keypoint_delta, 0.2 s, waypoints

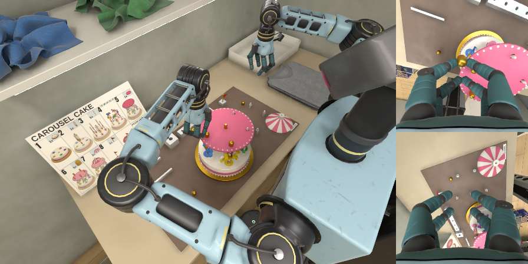R 229 546 758, 0 100 0, 48 0 -88, 31, tips 18 -24 131, 19 24 131, -19 24 131, -19 -24 131. L -31 563 441, 0 100 -1, 49 1 87, 12, tips 19 14 131, 19 -14 131, -19 -7 128, -19 6 128. Base. Camera 1664, -5 79 61, 100 6 0

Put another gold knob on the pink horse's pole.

R501500499495499505500500497t500500500i500500500m500500500r500500500 L560490579499500488501500516t500491497i500514494m500504498r500496498 B500500500
